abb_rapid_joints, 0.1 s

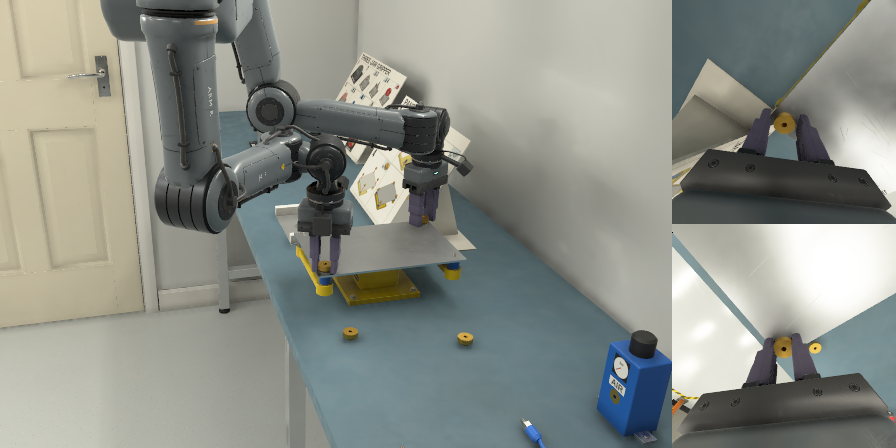R joints -1 3 -70 93 70 -89 98, 220 35 111, 1 1 -100, 99 -15 1, 24. L joints 7 -3 -5 82 70 -87 70, 429 266 111, 0 0 -100, -71 -71 0, 37. Torso joints 707. Base. Camera 221 -1138 708, 1 92 -40, 100 -1 2
T_ROB_R: MoveAbsJ [-1.4,2.6,-69.8,93.0,69.8,-89.3,98.3], vmax, fine, tool0;
T_ROB_R: g_MoveTo 24.3;
T_ROB_L: MoveAbsJ [7.3,-3.5,-4.9,81.5,70.1,-87.1,70.2], vmax, fine, tool0;
T_ROB_L: g_MoveTo 37.2;
Set_torso [707.3];
Set_base [0.0,0.0,0.0];

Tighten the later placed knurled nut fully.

T_ROB_R: MoveAbsJ [-0.8,2.2,-70.5,92.4,72.1,-89.9,105.6], vmax, fine, tool0;
T_ROB_R: g_MoveTo 0.2;
T_ROB_L: MoveAbsJ [7.3,-3.6,-4.8,81.5,71.0,-86.9,81.2], vmax, fine, tool0;
T_ROB_L: g_MoveTo 0.2;
Set_base [-0.1,0.1,0.0];
